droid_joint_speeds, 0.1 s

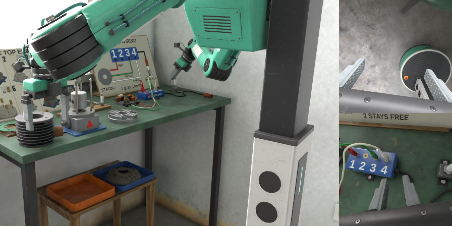R joints 30 11 44 71 19 -83 124, 657 -563 101, 57 18 -80, 21 -97 -7, 27. L joints 1 67 -20 119 61 -86 34, 407 422 149, 0 0 -100, 0 -100 0, 110. Torso joints 845. Base. Camera -439 1086 473, 53 -80 -27, -83 -56 3

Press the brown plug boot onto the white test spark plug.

[0.06, 0.24, -0.13, 0.01, -0.41, -0.57, 0.36, 0.76, 0.00, 0.00, 0.00, 0.00, 0.00, 0.00, 0.00, 0.00, 0.000, 0.000, 0.000, 0.00]
